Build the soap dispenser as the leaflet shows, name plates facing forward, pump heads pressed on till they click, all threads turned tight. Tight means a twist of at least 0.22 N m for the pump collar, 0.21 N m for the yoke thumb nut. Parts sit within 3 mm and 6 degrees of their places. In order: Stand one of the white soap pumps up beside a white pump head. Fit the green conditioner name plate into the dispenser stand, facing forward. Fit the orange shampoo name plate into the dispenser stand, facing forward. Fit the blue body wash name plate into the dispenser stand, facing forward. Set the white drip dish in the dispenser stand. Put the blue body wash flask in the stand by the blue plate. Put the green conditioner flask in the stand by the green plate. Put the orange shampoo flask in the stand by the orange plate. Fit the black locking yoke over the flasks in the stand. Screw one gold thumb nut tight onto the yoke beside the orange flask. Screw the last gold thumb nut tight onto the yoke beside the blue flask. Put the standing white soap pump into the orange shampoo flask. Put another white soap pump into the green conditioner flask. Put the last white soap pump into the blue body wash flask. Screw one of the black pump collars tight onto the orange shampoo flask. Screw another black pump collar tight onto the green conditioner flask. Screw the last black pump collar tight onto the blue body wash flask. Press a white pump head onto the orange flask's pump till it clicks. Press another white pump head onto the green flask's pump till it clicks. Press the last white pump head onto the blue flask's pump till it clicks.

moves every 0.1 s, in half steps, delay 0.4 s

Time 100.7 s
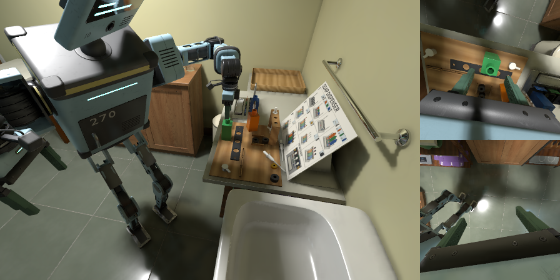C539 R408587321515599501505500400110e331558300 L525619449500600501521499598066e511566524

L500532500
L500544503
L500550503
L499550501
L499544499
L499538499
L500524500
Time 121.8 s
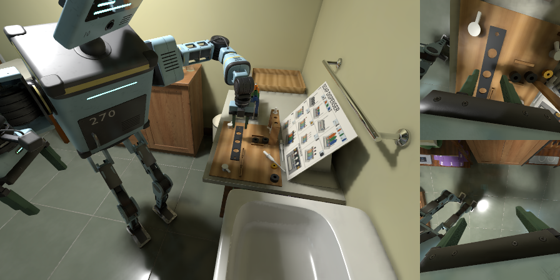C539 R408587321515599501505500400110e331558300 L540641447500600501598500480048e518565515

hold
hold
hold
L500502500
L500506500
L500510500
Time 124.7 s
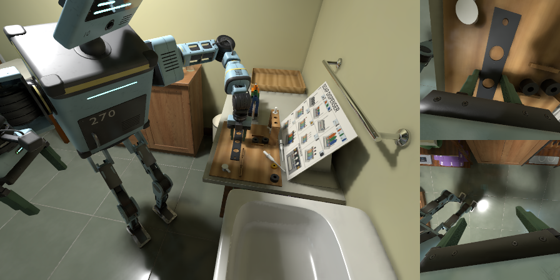C539 R408587321515599501505500400110e330557300 L539655445501600500598499480042e521564510

hold
L500498500
L501490501
L504472507
L506452514
L512428528
L518406539
L524394548
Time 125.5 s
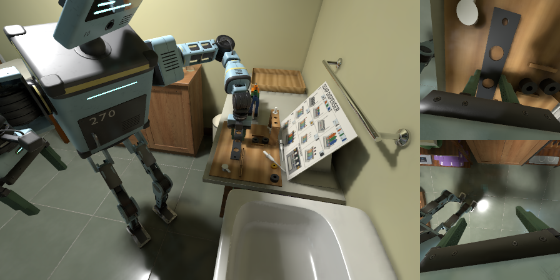C539 R408587321515599501505500400110e330558300 L540652446501600500598499480041e520564512

L525396555
L530414567
L534438580
L542464595501500499500e458522535
L548484606e460520531
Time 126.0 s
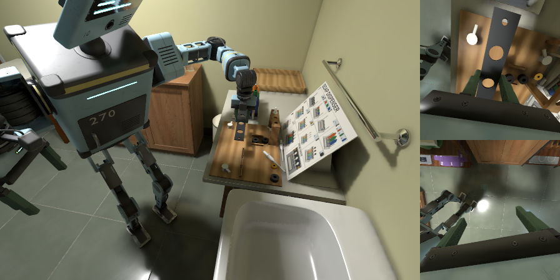C539 R408587321515599501505500400110e330558300 L544628457500600499598500480041e509568525

L549492613
L551494615
L549496613503500500500
L549496616
L551496615
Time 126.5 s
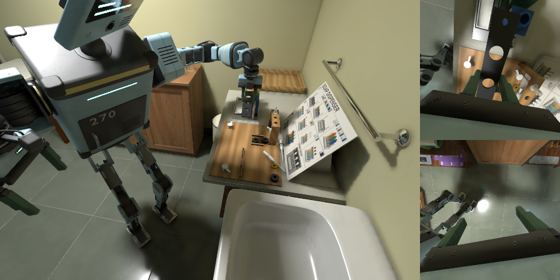C539 R408587321515599501505500400110e331558300 L555618483500600499598500480041e498576534

L546498611
L539504592e504488498
L531512571
L521520542
L510526518
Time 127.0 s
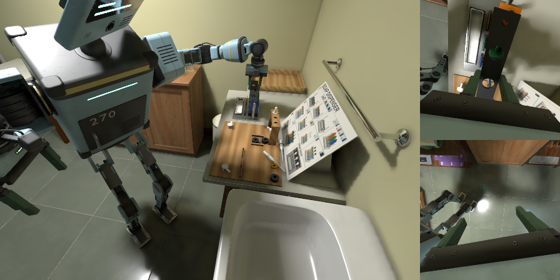C539 R408587321515599501505500400110e331558300 L567617514499600499598501479041e495578535

L504520504
L501512501
hold
hold
hold
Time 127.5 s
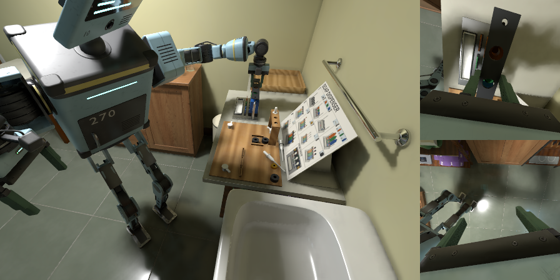C539 R408587321515599501505500400110e330557300 L571622524500600499598500479041e496576535

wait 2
L501502499
L500504500
L500506500500498500500
L500508500
L500510500
L500510500
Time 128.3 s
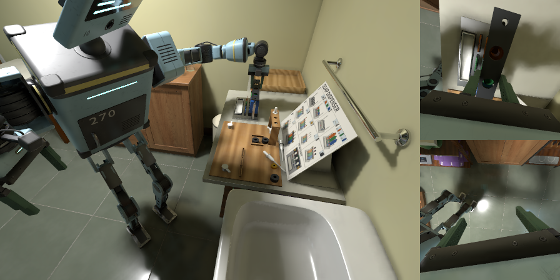C539 R408587321515599501505500400110e330557300 L571624524500600500598500479041e496576535

L500510500
L500510500
L500510500
L500510500
L499510499
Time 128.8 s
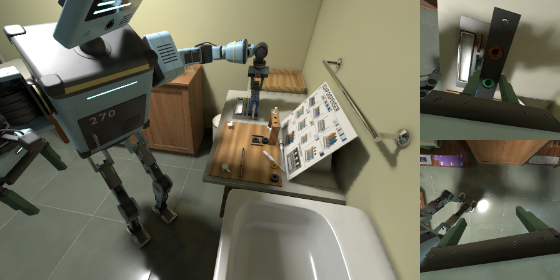C539 R408587321515599501505500400110e330557300 L571626524500600500598500480041e496577535

L497510500
L499510501
L500510500
L500510500
L500508500
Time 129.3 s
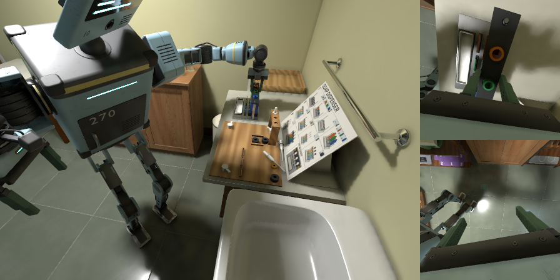C539 R408587321515599501505500400110e330557300 L571629524500600500598500480041e496577535

L500506500
hold
hold
L500500500500500500500
hold
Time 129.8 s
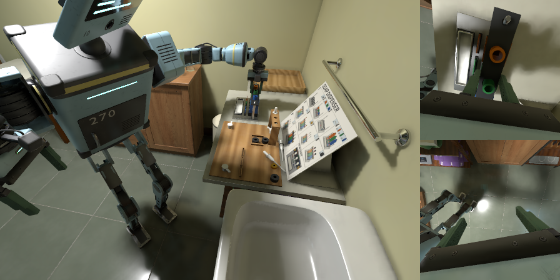C539 R408587321515599501505500400110e330557300 L571631524500600499598500480041e496578535

hold
hold
L500500500500500500513
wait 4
L500498500
L500486497
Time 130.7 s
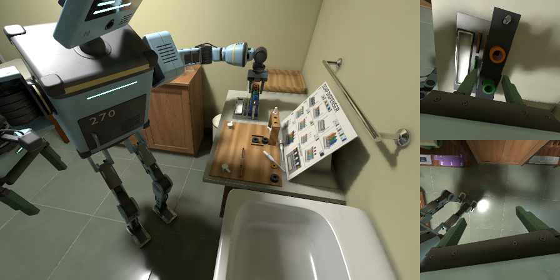C539 R408587321515599501505500400110e330557300 L571631524500600499598500480054e496578535

L500466489501500499500
L501448473501496499500
L500438448500484500500
L500446425500470500500
L501468404500450500500
L499490391499434501497
L500500381499426501500
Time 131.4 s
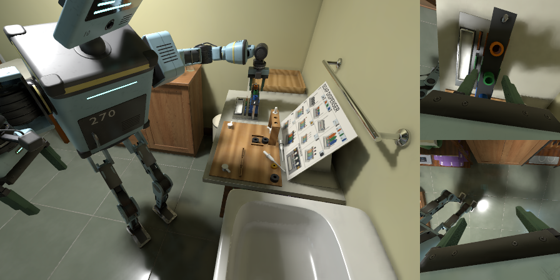C539 R408587321515599501505500400110e330557300 L571623520500600500599500483054e497577534

L499506380497422500500
L499506380497422500500
L500506378497422500500
L500506381497422500500
L499506380497422500500
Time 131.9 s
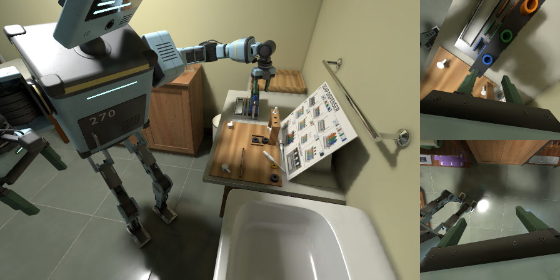C539 R408587321515599501505500400110e330557300 L572617492500600501593500537054e507570528

L500506378499422499500e551458430
L500506378500422500497
L499508380499422501500
L501504380497420500500
L500504381499422499500
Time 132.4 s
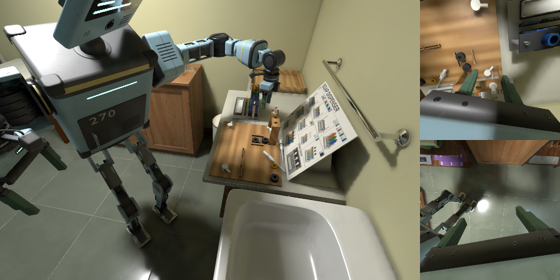C539 R408587321515599501505500400110e331557300 L572618459500600500544500590051e520558511

L500508384499424499500
L500514390499430499500e520494401
L501526404499444499497e513504411
L498544424499462499497e511518425
L500560442500480500500
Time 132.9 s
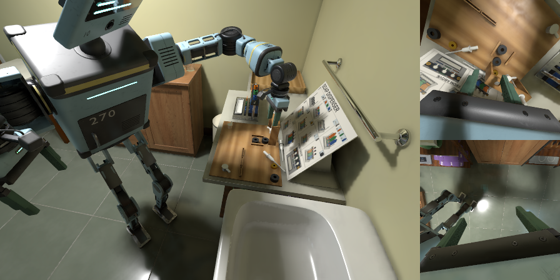C539 R408586321515599501505500400110e331557300 L572619426500600501472500596048e530549484

L500572453499492501500
L499572460
L499566469
L499554475
L500532483
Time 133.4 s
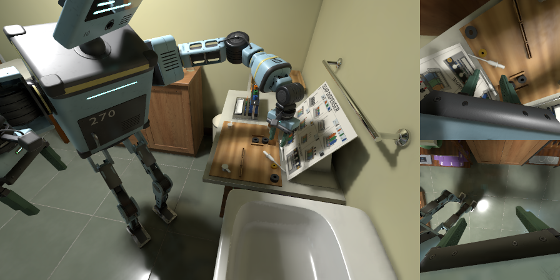C539 R408587321515599501505500400110e330557300 L573630404500600501438499579045e533555463

L500514492
hold
L500502500
hold
hold
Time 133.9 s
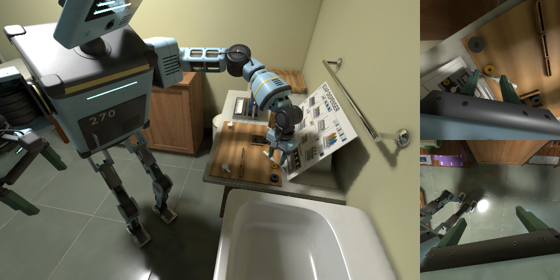C539 R408587321515599501505500400110e330557300 L573644397500600500438500578045e532561455

hold
L500508503
L500520503
L500536503
L499544501
L499534501
L500518500
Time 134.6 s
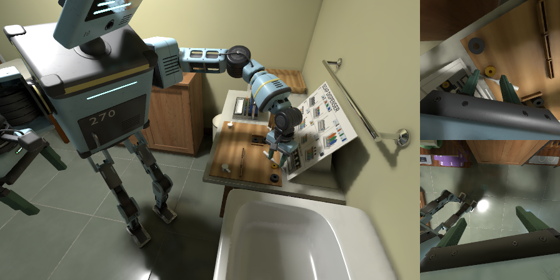C539 R408587321515599501505500400110e330557300 L573646397500600500438500578045e532562455

hold
hold
L500500500501500499478
hold
hold
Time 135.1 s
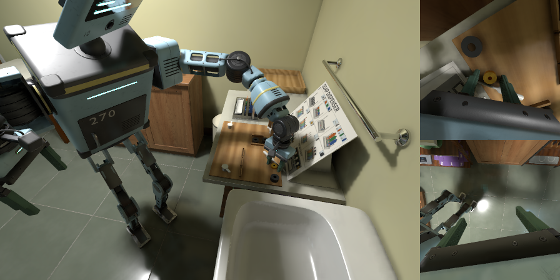C539 R408587321515599501505500400110e330557300 L573654397500600500438500578045e532566453

hold
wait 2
L500496500
L501490501
L502476507
L500456514
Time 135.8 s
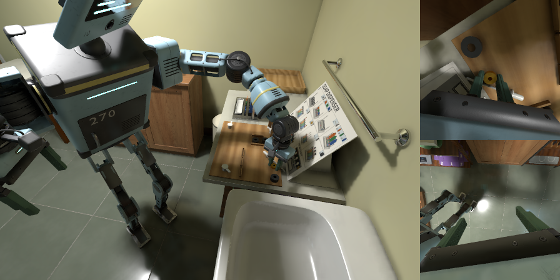C539 R408587321515599501505500400110e330557300 L573654397501600501438500579027e532566453

L502430527
L502410541
L503398549
L503396555500498500500
L503410566501490501500e492468575
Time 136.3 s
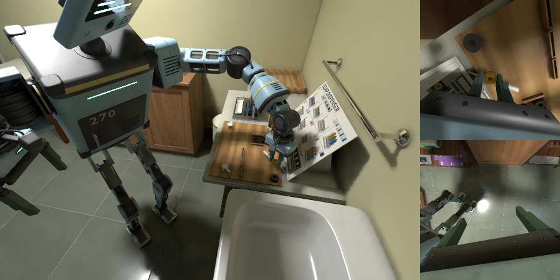C539 R408587321515599501505500400110e330557300 L573644400501600501438500579027e533560458

L503432581501478501500
L507456597500466500500
L505476610500456500500
L504490617500448500500
L504492617500446500500
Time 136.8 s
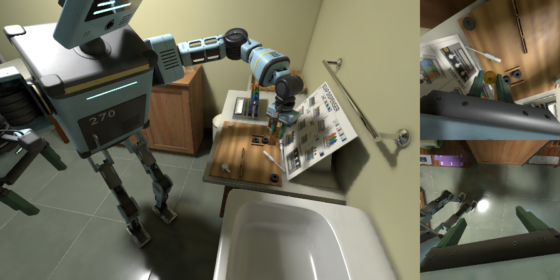C539 R408587321515599501505500400110e330558300 L573620417501600500432500573027e531549479

L506492619500448500500
L506492619500448500500
L504492620500446500500
L506492619500446500500
L507492620503446500500
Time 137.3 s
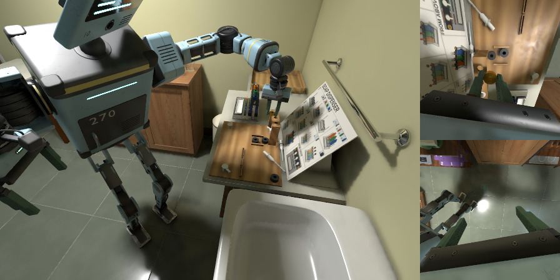C539 R408587321515599501505500400110e330558300 L574616449500600500406501534027e523553506

L507490620503448500500
L506490622501446499500e460542542
L506490622501446499500
L506490622500446500500
L506492622500446500500
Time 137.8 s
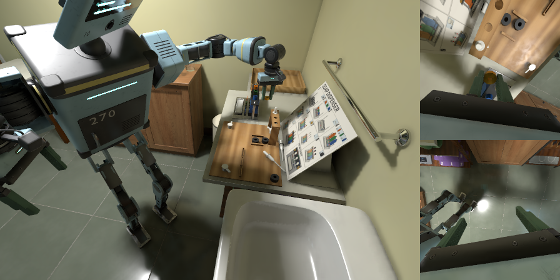C539 R408587321515599501505500400110e330558300 L575614482500600500401500484027e511567523

L507490623503448500500
L507490620503448500500
L507492617501448499500e493496507
L507496614501450499500
L507510603501460499500
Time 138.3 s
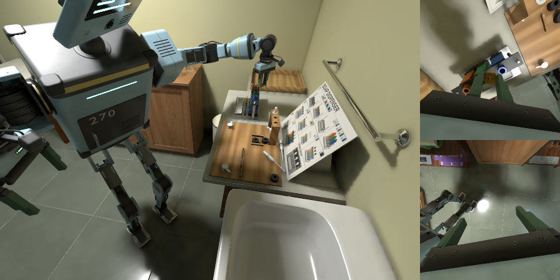C539 R408587321515599501505500400110e330557300 L576613515499600499422499438027e503576530

L506528583501472499500
L504542559503486500500
L505546538
L505534521501500499500
L502518510
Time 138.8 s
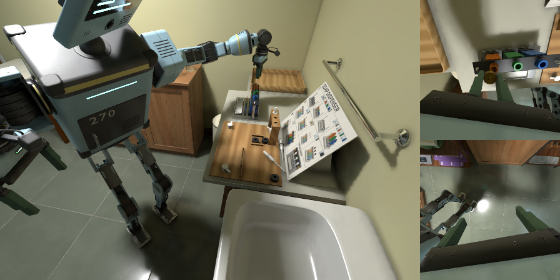C539 R408587321515599501505500400110e330557300 L576616543499600498453498412027e502575531

hold
L501500501
hold
hold
L500500500
